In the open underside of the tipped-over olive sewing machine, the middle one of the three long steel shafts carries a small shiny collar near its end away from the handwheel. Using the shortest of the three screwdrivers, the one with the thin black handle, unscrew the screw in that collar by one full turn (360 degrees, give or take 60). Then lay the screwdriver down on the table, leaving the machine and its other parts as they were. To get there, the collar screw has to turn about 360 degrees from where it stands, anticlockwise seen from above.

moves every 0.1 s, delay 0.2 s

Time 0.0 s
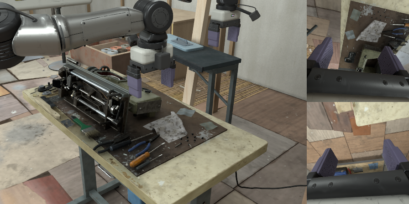C525 R499580436500600500576500565094e424538404 L561573522500600500424500435094e532536598

hold
R500497500 L500497500
R500490500e500491500 L500490500e500491500
R500481500e500482500 L500481500e500482500
R501476500e500476500 L501476500e500476500
R500476500e500476500 L500476500e500476500
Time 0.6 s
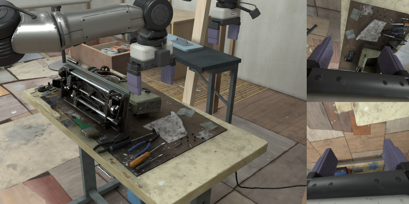C525 R499577436500600500576500565094e424537404 L561570522500600500424500435094e532534598

R500478500e500477500 L500478500e500477500
R500484500e499482500 L500484500e499482500
Le499491500
hold
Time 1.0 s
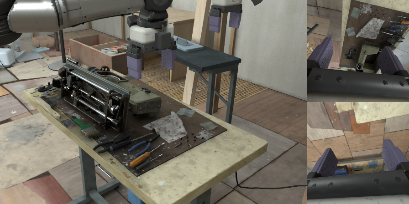C525 R499568436500600500576500565094e424527404 L561560522500600500424500435094e532524598

L499500500
hold
hold
hold
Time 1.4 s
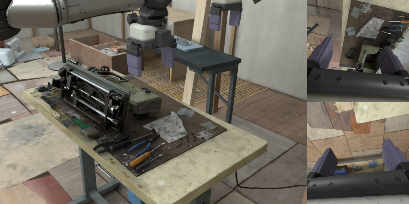C525 R499567436500600500576500565094e424525404 L561559522500600500424500435094e531522598

R500500501501501500500
R500500504502502499500
R500501508504504499500
R501502511507506499500e499503500
R502502515510508498500e498503500
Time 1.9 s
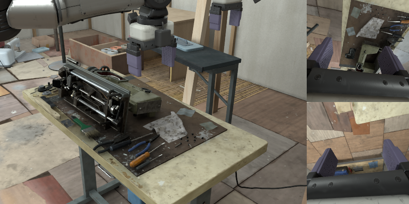C525 R499567438501600502578498563094e424525404 L561559522500600500424500435094e532522598

R502501519512510498500e497504500
R502500524514512498500e497506501
R502499527517514499500e496509502
R502497529520517500500e495510502
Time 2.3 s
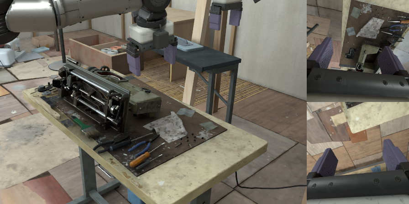C525 R500568444504599517585488551094e423527404 L561559522500600500424500435094e532522598

R503494531522519501500e495510502
R504491533525521503500e494511502
R504487535527523505500e494512503
R504483534530524508500e493513503
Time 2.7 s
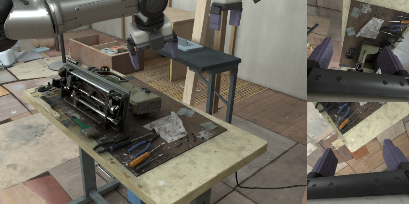C525 R501566457511590543595477523094e421530405 L561559522500600500424500435094e532522598

R505478533533525511500e492514504
R506473530535526514500e491515504
R507470527537526517500e490515505
R508467521540526521500e489516505
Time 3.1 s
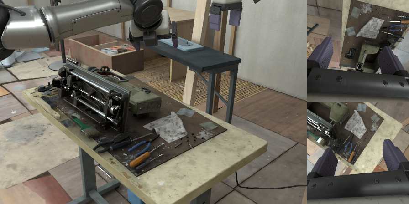C525 R503558471522566572597491480094e418536406 L561559522500600500424500435094e532522598

R509464515542525524500e489516506
R510463509544524527500e488517506
R511462502547522530500e488517507
R512464493550520532500e487518507
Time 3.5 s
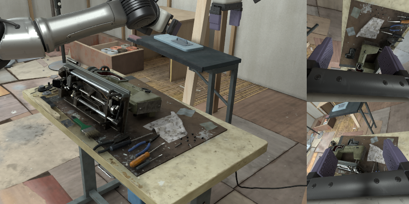C525 R506544479537527589579541454094e414542408 L561559522500600500424500435094e532522598

R513468485552517534500e487517508
R513474478554515536500
R513479472555513535500
R513487467557511535500
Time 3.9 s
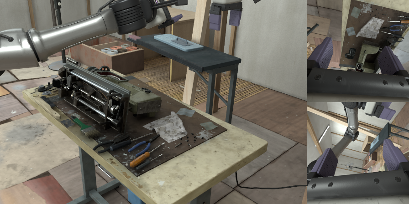C525 R512529476559487580534593489094e409548411 L561559522500600500424500435094e532522598

R512496464559509535500
R510505463560508534500
R507514462561507533500
R504522464562506532500
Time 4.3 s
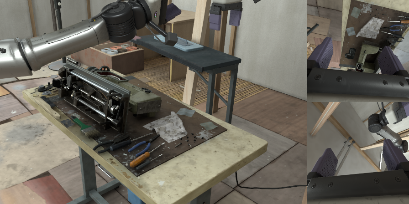C525 R517525462582469549490576564094e404555414 L561559522500600500424500435094e532522598

R501529467561506530500e485514510
R497536472560507529500e485512509
R493540477559508528500e485512510
R490544485558508527500e485512511
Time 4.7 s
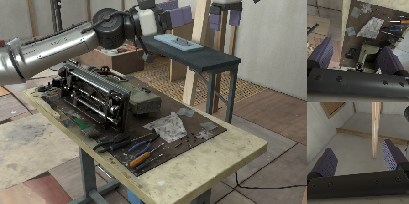C525 R518535447597483517481489598094e397561419 L561559522500600500424500435094e532522598

R486545491556509525500e486511510
R483545496553510525500e486510510
R480543501550510525500e486509510
R477541507547510525500e487508509
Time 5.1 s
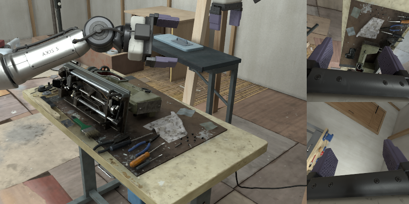C525 R513554441599515502511418556094e391566423 L561559522500600500424500435094e532522598

R475539510544511524500e487508508
R474535513541511523500e488507508
R473531516537511523500e489506508
R472526517533510523500e489505507
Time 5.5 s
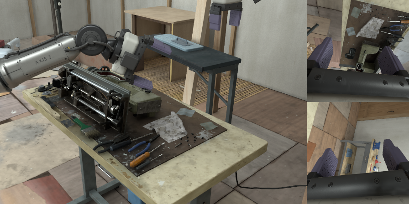C525 R503571444588546509546412490094e385570427 L561559522500600500424500435094e532522598

R472523518530509522500e490505507
R474519517527508520500e491504506
R476515517524507519500e492503506
R477512516520506518500e493503505
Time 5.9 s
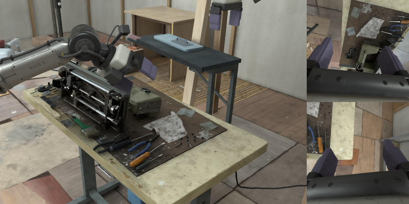C525 R491581451572565524565446447094e380572430 L561559522500600500424500435094e532522598

R479509514517506516500e494503505
R482507513514505514500e494503504
R485505511512504511500e495501503
R488504508509503509500
